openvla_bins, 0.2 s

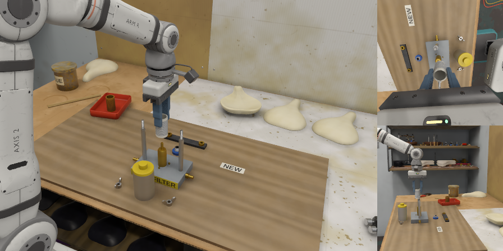R -72 -18 871, -3 85 53, -40 48 -78, 32. Base. Camera 657, 3 -84 -54

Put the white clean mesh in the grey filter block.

126 135 138 128 128 128 54 128 128 128
